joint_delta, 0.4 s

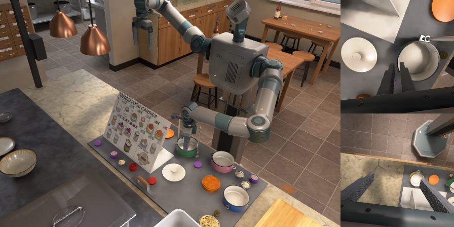R joints 24 112 2 121 -58 101 -151, 335 -501 459, 0 0 -100, 0 100 0, 128. L joints 78 26 -95 110 -103 84 26, 525 62 88, 0 -1 -100, -86 -51 0, 15. Torso joints 821. Base. Camera 1393 709 1102, -60 -54 -59, -69 72 4

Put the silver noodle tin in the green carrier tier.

R499500501501500499501500 L551542519486548521453500 B500500500
